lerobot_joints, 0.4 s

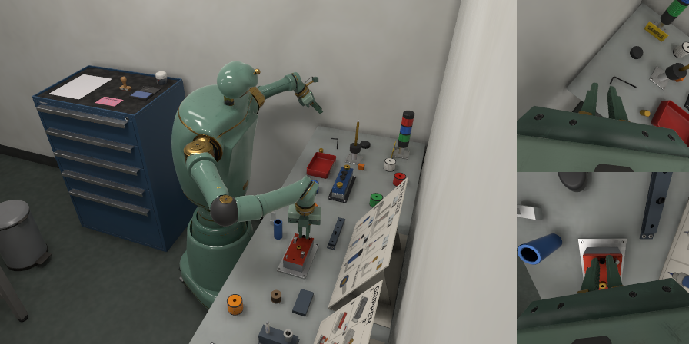R joints 104 53 -97 108 119 -100 164, 496 -254 67, 0 0 -100, 98 21 0, 13. L joints 145 133 -110 140 91 -102 -118, 340 528 151, 59 27 -76, 42 -91 1, 19. Torso joints 232. Base. Camera 789 -1327 1157, -32 74 -59, 93 37 -4
{"right_j1.pos": 103.6, "right_j2.pos": 53.0, "right_j3.pos": -97.5, "right_j4.pos": 108.3, "right_j5.pos": 119.4, "right_j6.pos": -100.2, "right_j7.pos": 164.3, "right_grip.pos": 12, "left_j1.pos": 145.4, "left_j2.pos": 133.3, "left_j3.pos": -110.1, "left_j4.pos": 140.4, "left_j5.pos": 91.4, "left_j6.pos": -102.1, "left_j7.pos": -118.2, "left_grip.pos": 17, "t1.pos": 232.3, "forward.pos": 0.0, "left.pos": 0.0, "turn_left.pos": 0.0}

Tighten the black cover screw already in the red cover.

{"right_j1.pos": 104.2, "right_j2.pos": 53.0, "right_j3.pos": -97.3, "right_j4.pos": 108.4, "right_j5.pos": 120.2, "right_j6.pos": -101.0, "right_j7.pos": 163.3, "right_grip.pos": 12, "left_j1.pos": 145.4, "left_j2.pos": 133.3, "left_j3.pos": -110.1, "left_j4.pos": 140.4, "left_j5.pos": 91.4, "left_j6.pos": -102.1, "left_j7.pos": -118.2, "left_grip.pos": 17, "t1.pos": 232.2, "forward.pos": 0.1, "left.pos": 0.2, "turn_left.pos": 0.0}
